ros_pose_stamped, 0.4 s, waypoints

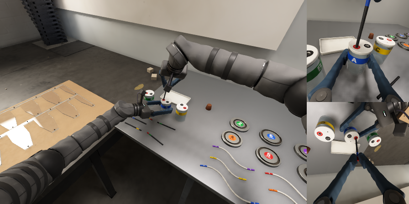R 703 11 179, 50 14 -86, -2 99 15, 4. L 704 8 38, 50 -83 -26, -85 -52 0, 52. Camera 111 11 582, 75 9 -66, 12 -99 0
right_pose: {position: {x: 0.7033, y: 0.0110, z: 0.1794}, orientation: {x: 0.011, y: 0.964, z: 0.074, w: 0.256}}
right_gripper: {position: 0.0043}
left_pose: {position: {x: 0.7044, y: 0.0076, z: 0.0378}, orientation: {x: 0.691, y: -0.389, z: 0.531, w: 0.299}}
left_gripper: {position: 0.0515}

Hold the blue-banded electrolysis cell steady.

right_pose: {position: {x: 0.7027, y: 0.0249, z: 0.1761}, orientation: {x: -0.007, y: 0.967, z: 0.006, w: 0.255}}
right_gripper: {position: 0.0000}
left_pose: {position: {x: 0.7043, y: 0.0077, z: 0.0377}, orientation: {x: 0.691, y: -0.389, z: 0.531, w: 0.299}}
left_gripper: {position: 0.0488}
